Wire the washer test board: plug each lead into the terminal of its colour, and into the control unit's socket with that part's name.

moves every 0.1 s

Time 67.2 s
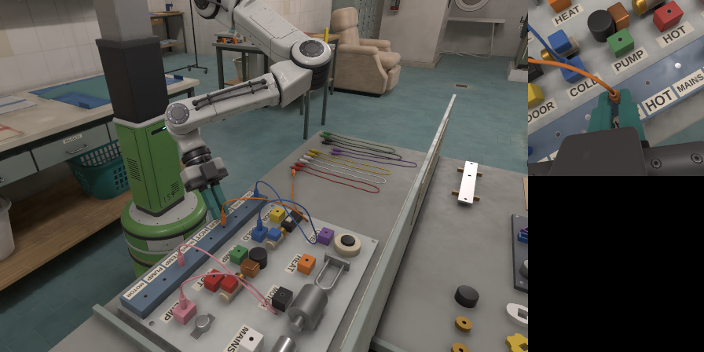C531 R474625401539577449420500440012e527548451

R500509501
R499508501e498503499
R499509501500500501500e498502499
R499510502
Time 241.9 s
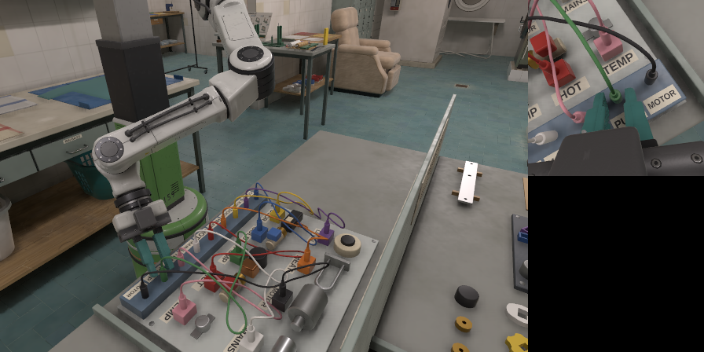C531 R449627362539576448420499440022e493548430

R498495503
R496488507501499500500
R492477512502499501500
R489467515504500502540e507484496
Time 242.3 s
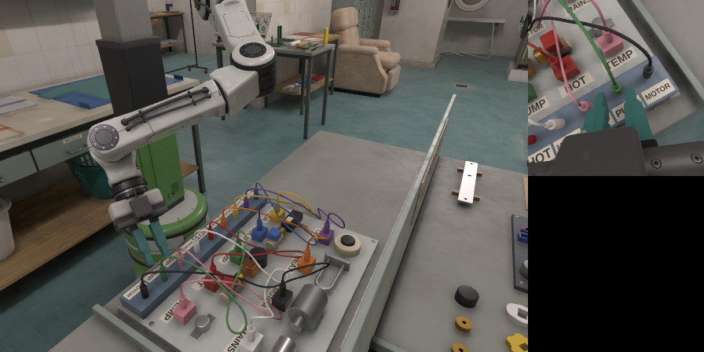C531 R447621366538578450421500439022e494547430

R487457517506500504540e510479496
R486452518508500506540e510477496
R486450518509500507540e510477497
R486450517510500507540e508477497
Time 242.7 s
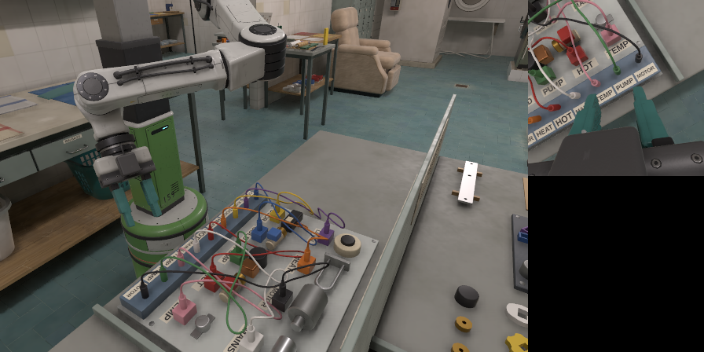C531 R441601373531586459420500440045e498537428

R488456515508500506540
R490463512506500505540
R494475508504499503536
R497486504
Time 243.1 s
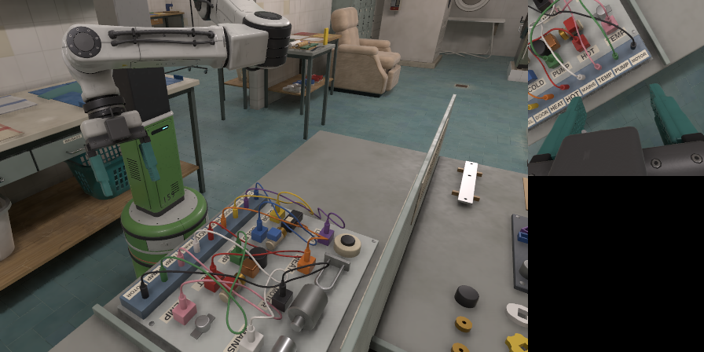C531 R438588377526590466421500439081e500531427

R499495502
hold
hold
hold
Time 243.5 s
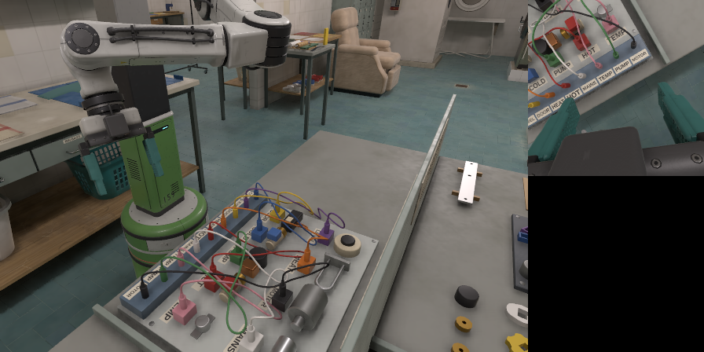C531 R438587378526590466421500439094e500531427

hold
hold
hold
hold
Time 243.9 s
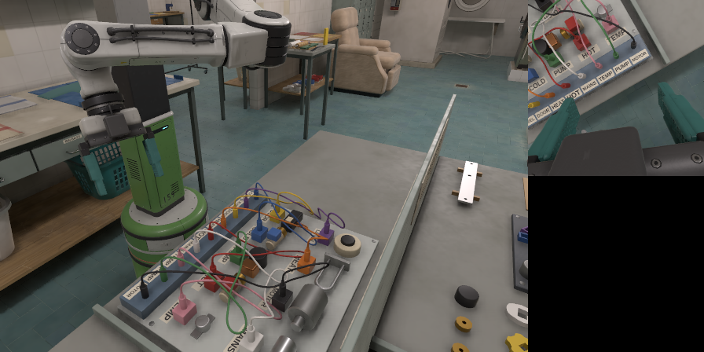C531 R438587378526590466421500439094e500531427

hold
hold
hold
hold
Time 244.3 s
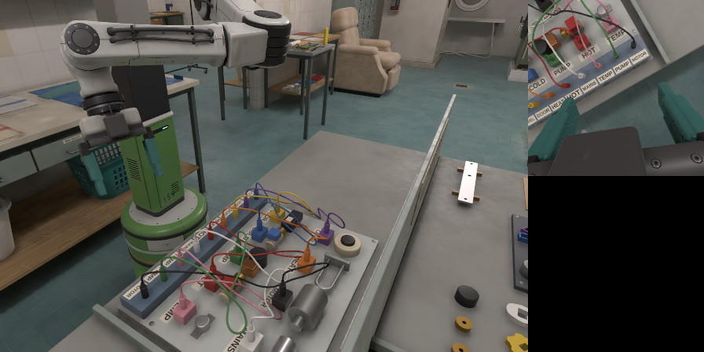C531 R438587378526590466421500439094e500531427

done
